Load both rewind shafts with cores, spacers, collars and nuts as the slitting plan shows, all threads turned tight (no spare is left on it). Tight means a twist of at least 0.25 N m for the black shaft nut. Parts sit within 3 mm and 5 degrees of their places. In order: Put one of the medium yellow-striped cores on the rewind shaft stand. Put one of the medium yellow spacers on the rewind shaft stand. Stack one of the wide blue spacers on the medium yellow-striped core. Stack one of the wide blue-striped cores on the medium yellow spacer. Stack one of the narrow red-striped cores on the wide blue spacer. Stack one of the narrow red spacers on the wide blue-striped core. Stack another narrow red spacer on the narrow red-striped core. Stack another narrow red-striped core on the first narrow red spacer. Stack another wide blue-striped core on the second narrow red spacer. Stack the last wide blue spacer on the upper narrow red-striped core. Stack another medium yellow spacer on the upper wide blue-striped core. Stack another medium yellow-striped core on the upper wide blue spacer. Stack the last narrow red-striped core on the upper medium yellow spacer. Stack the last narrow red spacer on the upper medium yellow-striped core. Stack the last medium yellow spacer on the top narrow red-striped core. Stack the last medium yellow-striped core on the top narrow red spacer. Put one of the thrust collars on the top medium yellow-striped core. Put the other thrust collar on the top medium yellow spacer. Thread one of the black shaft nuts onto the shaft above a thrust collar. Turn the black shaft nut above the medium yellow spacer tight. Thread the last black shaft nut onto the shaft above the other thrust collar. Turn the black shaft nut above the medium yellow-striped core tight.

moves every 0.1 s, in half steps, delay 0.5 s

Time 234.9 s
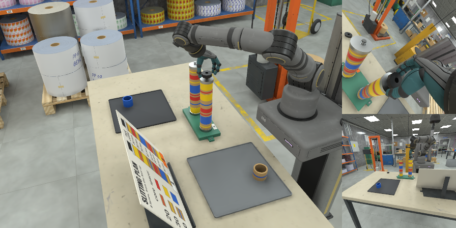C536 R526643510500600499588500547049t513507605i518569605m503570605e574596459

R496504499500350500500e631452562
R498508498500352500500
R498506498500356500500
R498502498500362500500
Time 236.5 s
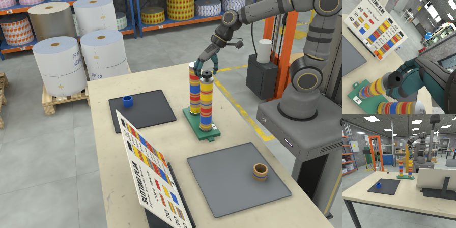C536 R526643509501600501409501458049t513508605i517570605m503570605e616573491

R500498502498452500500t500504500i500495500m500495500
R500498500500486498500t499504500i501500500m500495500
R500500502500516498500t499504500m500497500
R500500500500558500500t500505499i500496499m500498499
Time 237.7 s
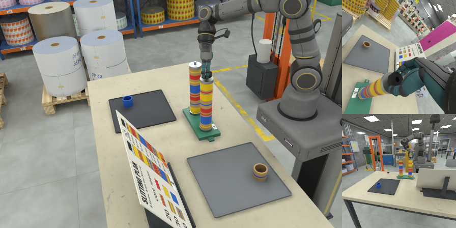C536 R526643509500600500467500406034t513516604i518564605m503562605e597575497

R497498504502622502500
R497498504502620500500
R497500504502624500500e473512416
R497500504502628500500
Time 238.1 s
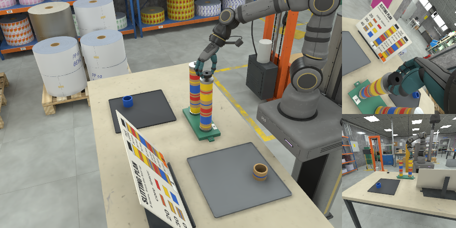C536 R526643509501600500407501464033t513517604i518563605m504562605e617573490

R497500504502634500500
R497502504502634500500e416500493
R499500504502622500500
R499496504502606502500e420504508
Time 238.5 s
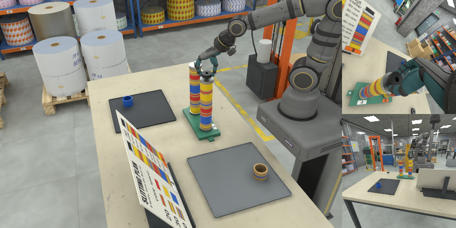C536 R526643509501600499407501536033t514516604i518563605m504562605e623574480

R499496504500594502500
R499498504500602502500t501523494i500487497m500494498e403548424
R499500504500620500500
R500500502498632500500
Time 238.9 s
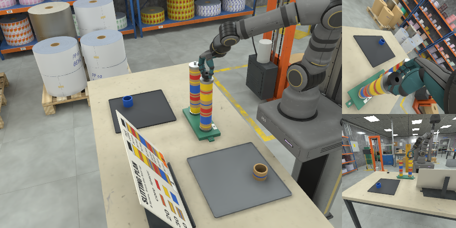C536 R526643509501600499458501591033t514516604i517563605m504561605e613575471

R500500502498632500500t502522494i499489497
R500500502498606500500t501511498i499495499m500497499e406556506
R500500502498570500500t501500500i499500500m500499500
R500500502498534500500t501499500i500501500m500501500
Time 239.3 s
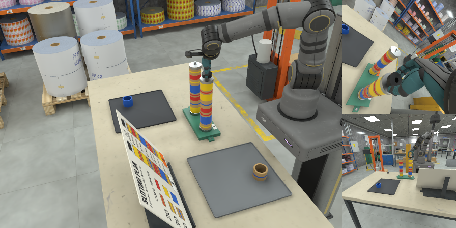C536 R526643510499600500519500598033t513515605i518561605m504560605e599578468

Rt502498500i500502500m500502500
Rt502499500i500503500m500503500
Rt501497500i500504500m500503500
Rt500494500i500506500m500507500
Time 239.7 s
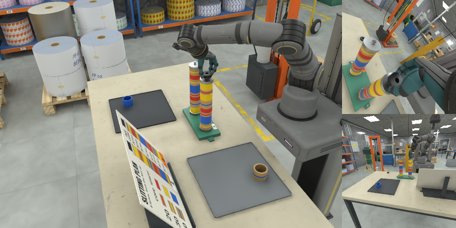C536 R526643510500600501581500559034t512515604i518561605m503561605e578591461

Rt500496500
Rt500498500m500505500
hold
R498498500500474500500i500501500
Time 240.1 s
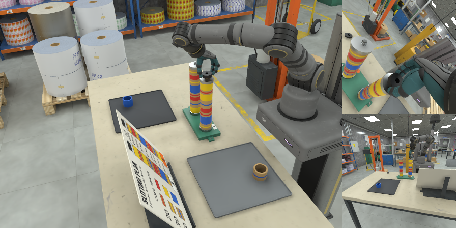C536 R526643510500600500589500546038t513512604i518564605m503563605e575593462

R498498500500434500500
R498498500500392500500e592444492
R500498500500368500500
R500498500500362500500e635422548
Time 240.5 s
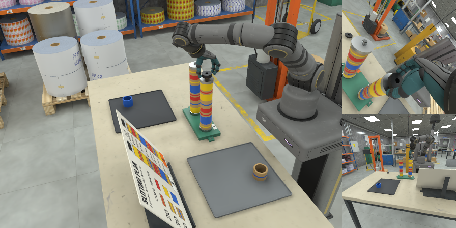C536 R526643510500600500589500546049t513508604i518569605m503569605e575593462

R498500500500366500500e628434566
R496506497500372500500e614460541
R496508497500370500500e605480516
R497504496500366500500e598492509
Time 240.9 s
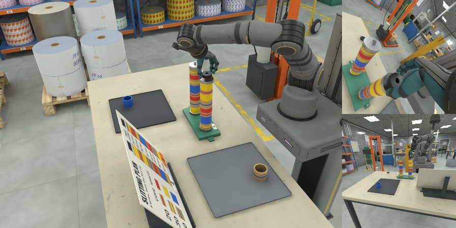C536 R526643510500600500571500571049t513508604i518570605m503570605e582589461

R499498496500364502500
R498496500500364502500
R500498502500368502500
R498498502500374502500
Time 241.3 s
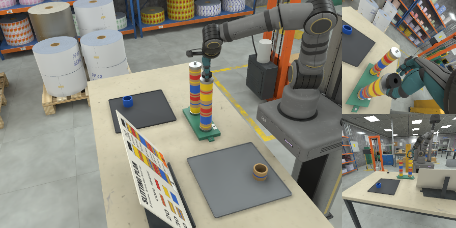C536 R526643510500600499498501600049t513508604i518570605m503570605e604577468

R498500502500378502500
R498500502500378502500
R498500502500376502500
R498498502500368502500
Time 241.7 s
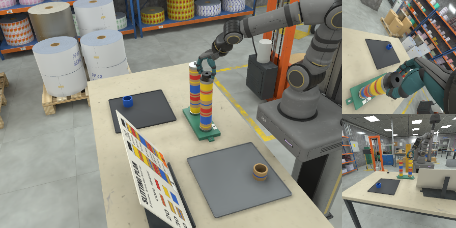C536 R526643509501600499427501568049t513508604i518570605m503570605e619576472

R498496500500358502500
R498496500498352502500
R498496500498350502500t500503500i500497500m500498500
R500498502498356502500t500505500i500495500m500495500
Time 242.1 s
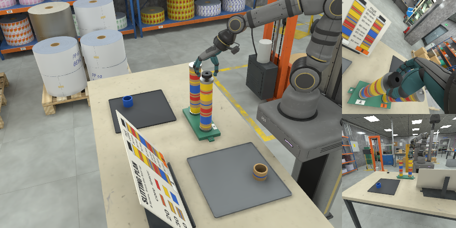C536 R526643509501600500400501501049t513508604i518570605m503570605e622574487

R502498502498366500500t500505500i500495500
R502498502498402498500t500505500i500495500m500495500
R500500502498440498500t500504500i500495500m500495500
R500500502498478498500t500504500i500495500m500495500
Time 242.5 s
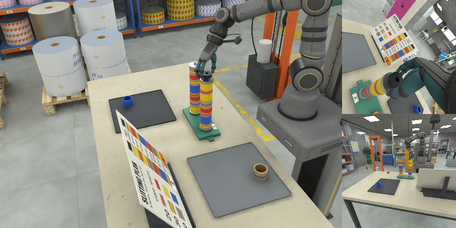C536 R526643509501600501431501428049t513508604i518570605m503570605e607573494

R500500500500504500500t500499500i500501500m500495500
R500498500500546500500t500504500i500498500m500499500
R500500500500586500500t500513498i500492499m500497499
R500500500500620500500t501521495i499487497m500495498
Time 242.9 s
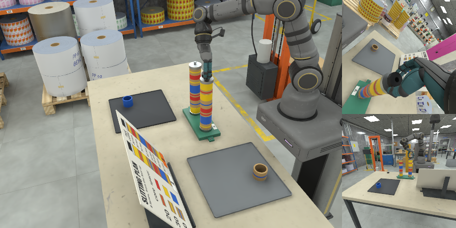C536 R526643509499600500502500400040t513512605i518565605m503565605e589578498

R498498500500636500500t501517496i499489498
R496498499500644500500t502518496i499487497m500492498
R496498499498646500500t502520495i499486497
R496500501500642500500t502522495i499485497m501491498e610498464
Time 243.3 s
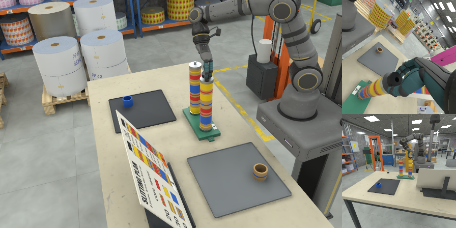C536 R526643509500600500504500400037t513513605i518564605m503562606e588578498

R498500502500636500500t503523494i499484496
R497500504502628500500
R496498503502622502500
R496498503502620502500
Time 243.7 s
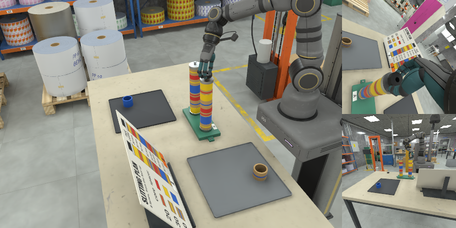C536 R526643509500600501435501424033t513516604i518562605m503562605e606573494

R497500504502622500500
R497500504500628500500e457508428
R497500504500634500500
R497502504502640500500
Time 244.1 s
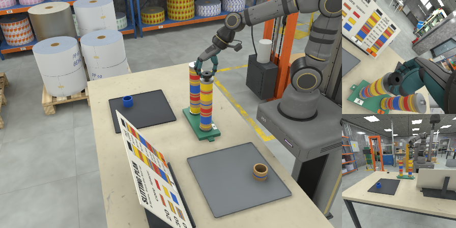C536 R526643509501600500400501496033t513516604i519562605m504562605e622574487

R497500504502618500500
R499500504502586502500e439490564
R499500504502556502500e458494561
R499498504500544502500e465502520
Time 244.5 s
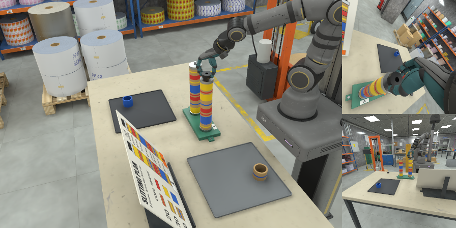C536 R526643509501600500417501555033t514516604i519562605m504561605e620575475

R500498502500540500500
R500498502498540500500
R500500502498540500500t502526493i499487497m500494498
R500498502498560500500e444530438
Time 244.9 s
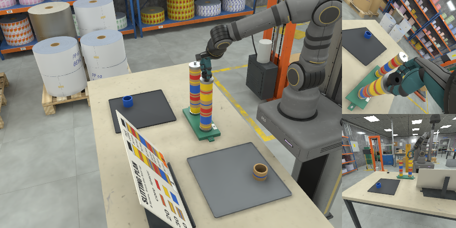C536 R526643509501600500482500598033t514515605i519561605m504560605e608574477

R500498502500594500500
R500500502500620500500e387566442
R500500502500630500500
R500500502498610500500t501513498i499493499m500496499
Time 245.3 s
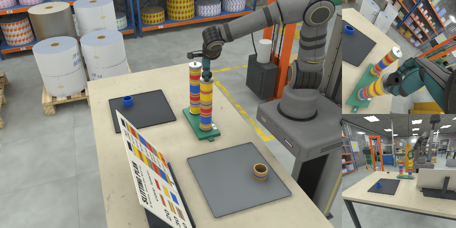C536 R526643510500600501508499600033t514515605i519560605m504560605e602575476

R500500502498574500500t501500500i500499500m500499500
R500500500498538500500t501499500i500501500m500501500
R500500500t502498500i500502500m500501500
Rt501498500i500503500m500502500
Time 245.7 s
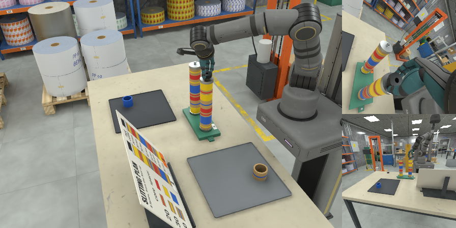C536 R526643510500600501553499585033t513515605i519560605m503560605e589583465

Rt501498500i500503500m500503500
Rt500494500i500508500m500508500
Rt500496500i499507500
hold
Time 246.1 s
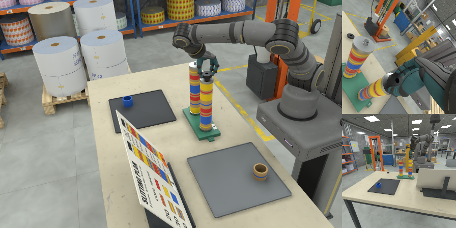C536 R526643510501600500588499547035t512513605i519561606m503561606e576591464

hold
Rt500501500e504490513
Re509480525
Re511474536
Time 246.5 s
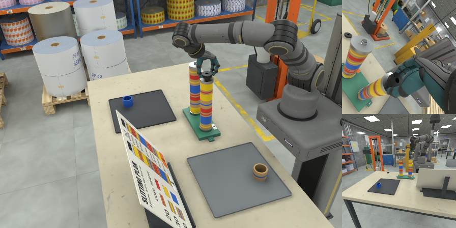C536 R526643510500600500589500546042t513510605i519565606m503565606e575591464

Re513474540
hold
Re507488521
hold
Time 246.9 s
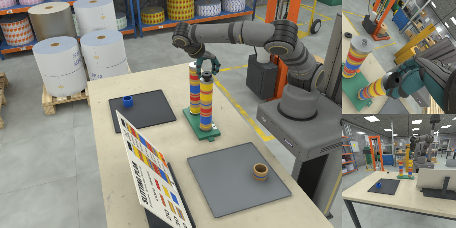C536 R526643510500600500589500546049t513508605i518570606m503570606e575591464

hold
hold
hold
R498500502500462502500e524494475
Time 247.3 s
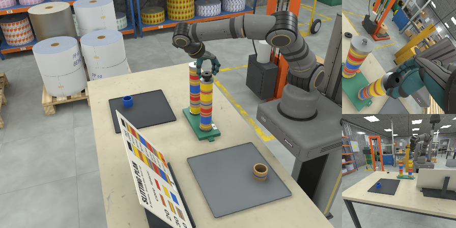C536 R526643510500600500589500546049t513509605i518570606m503570606e577587470

R498500502500420502500e554484457
R500498500500384502500
R500498500502372500500
R500498502502374498500e614436580
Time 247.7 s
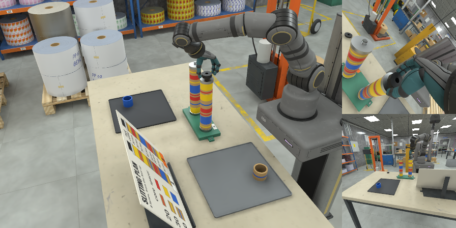C536 R526643510500600500589500546049t513509605i518570606m503570606e578586472

R498500502500380498500
R498504502500386498500e591462698
R496508499498386500500e576494718
R494504497500384502500e571526707
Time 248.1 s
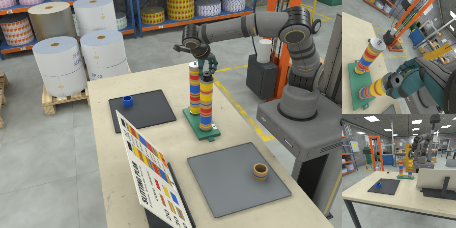C536 R526643510499600500559501581049t513509605i518570606m503570606e585584467

R494498497500376502500
R496496497500370502500
R498498498500364502500e573592649
R500498498500362502500
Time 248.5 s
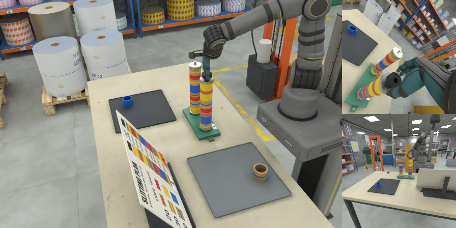C536 R526643510501600500492500600049t513509605i518570606m503570606e604574486

R500498498500362502500e540620620
R500500500500362500500
R498500500498362500500
R498502500498360500500
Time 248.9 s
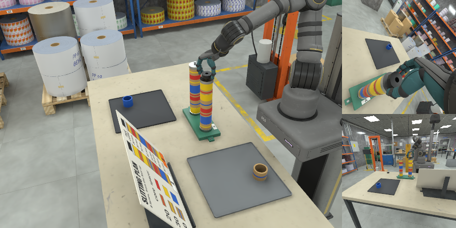C536 R526644509501600500426501567049t513509605i518570606m503570606e616580520

R498502500498358500500
R500502500500358500500e397598533
R500500498500358500500
R500500498500360500500t500503500i500498500m500497500
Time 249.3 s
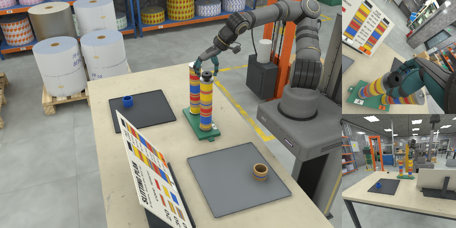C536 R526643509500600500400500492049t513509605i518570606m503570606e624600542

R500498500500366500500t500505500i500496500m500494500e380530480
R500500500500378500500i500496500e395498470
R500498500500410500500t500504500i500495500m500494500e433480473
R500498500502448500500t500504500i500495500m500494500
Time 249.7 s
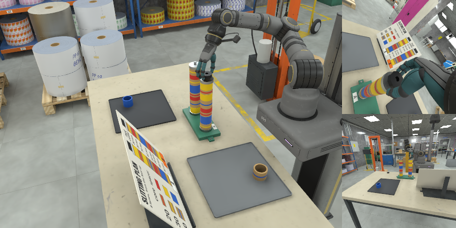C536 R526643510500600500439500421049t513509605i518570606m503570606e612621553

R500496500502482500500t500504500i500494500m500499500e493472491
R500498500502510500500t499504500i500494500
R500498500502550500500t500504499i500496499m501496498
R498500500502590500500t500513498i500491498m501492498
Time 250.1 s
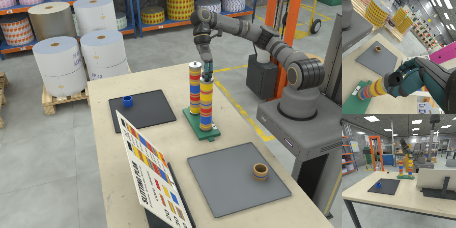C536 R526644509500600499512499401040t513513605i518567606m503565606e592628551

R498498500500622500500t502521494i499486496m500489497
R498498500500638500500t503523494i499485496
R498498502498646500500t503523494i499485496m500489497
R498498502498648502500i499484496e627406456
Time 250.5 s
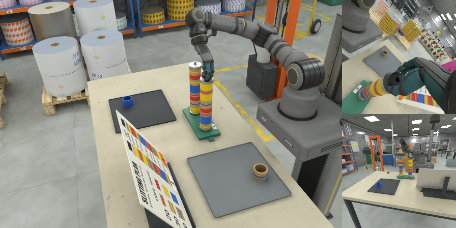C536 R526644509500600500522500402036t513515605i518563606m503564606e589623549

R498498502500650502500e609384426
R498498502500650502500
R498498502500650502500e552354356
R498500502500648502500e511374356
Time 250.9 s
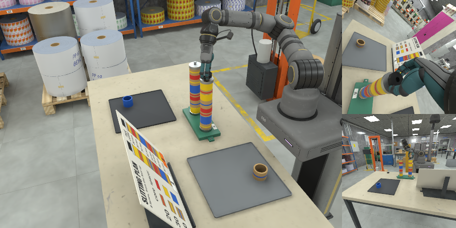C536 R526644509500600501454501411033t512517604i518562605m503562605e606618552

R498502502500648500500e468412391
R497502504500648502500e434440419
R497500504502650502500e413446408
R497498504504648503500
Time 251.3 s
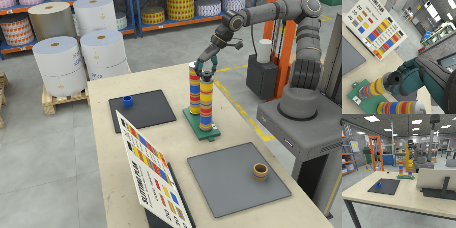C536 R526643509501600501402501479032t513517604i519562605m503562605e625599541

R499498504504644501500
R499498504504640501500
R501496504504640501500i498486496m501493498e397514274
R500496502502642502500
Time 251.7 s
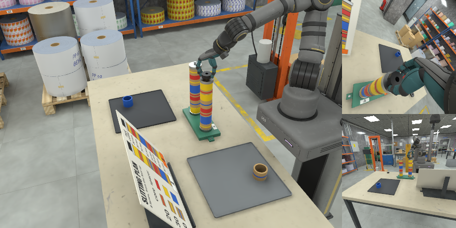C536 R526644509501600499421502562032t513516605i519561605m503561605e623581521

R500498502500640500500e374568374
R500500502500632500500t502521495i499489498m500495499
R498500502500600500500t501509499i500495499m500498499e405564457
R498500502500562500500t501500500i501500500m500500499
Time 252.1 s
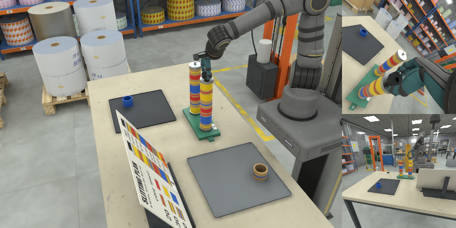C536 R526644510501600499496501600032t514515605i519560605m503559605e606573495

R500498502498528500500t501498500i500501500m500501500
Rt502498500i500501500m500501500
Rt502498500i499502500m500502500
Rt501496500i500504500m500505500
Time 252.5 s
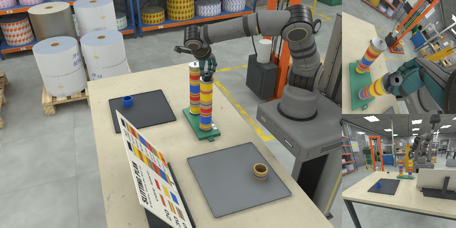C536 R526644510500600500570500572033t512515605i518560605m503560605e587583468

Rt500494500i500508500m501508500
Rt500496500
Rt500499500
R498500502500498500500
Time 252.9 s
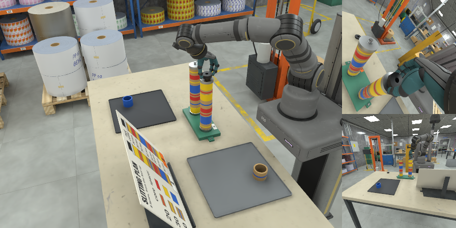C536 R526644510500600500582500557037t513512605i518562605m503562605e579588465

R498500502500466500500t500501500
R498500502500424500500i499500500
R500498500500386500500e603438528
R500496500502366500500
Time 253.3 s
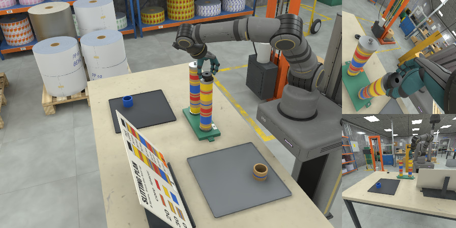C536 R526644510500600500582500557049t513507605i518569605m504569605e579588465

R500500500502374500500e619432621
R498506500500394498500
R496510499498414498500e559480694
R494508499500422498500e544504681
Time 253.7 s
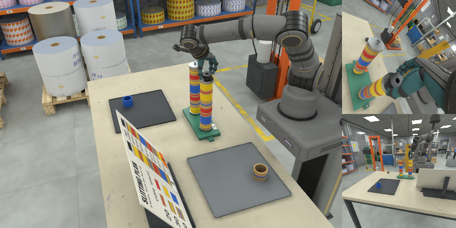C536 R526644510500600500564501577049t513508605i518570605m504570605e583586465

R494500499500406502500e556528673
R496496497500382502500
R498496500498362502500
R500496500500354502500e580602658
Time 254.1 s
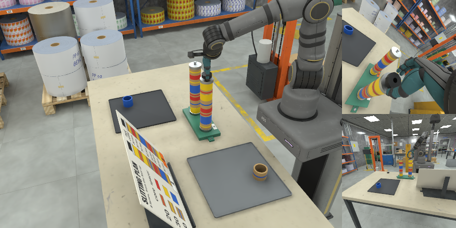C536 R526643510500600500499500600049t513508605i517570605m504570605e603574482

R500498498500354502500
R500498498500352502500e538630620
R498500500500352502500
R498500500498350500500
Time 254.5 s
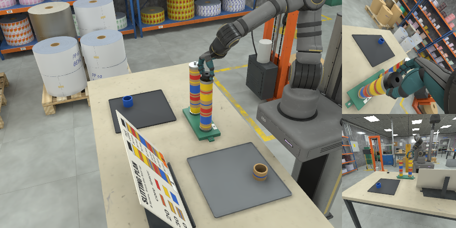C536 R526644509501600500442501582049t513508605i517570605m504570605e612577514

R498502500498350500500
R500502500500350500500t500501500i500499500m500498500e403618548
R500502498500354500500t500505500i500495500m500495500
R500502498500364500500
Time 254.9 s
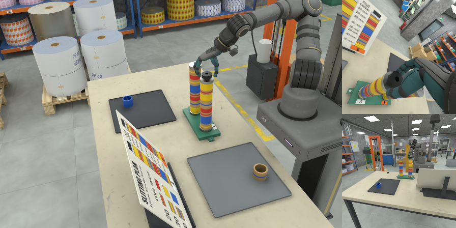C536 R526643509500600500400500508049t513508605i517570605m504570605e624596539

R500500498500396500500i500495500m500495500e406534493
R500500500500436500500t499504500i500495500m500495500
R500498500500474498500t499504500i500495500m500495500
R500498500500502498500t500504500i500495500m500499500
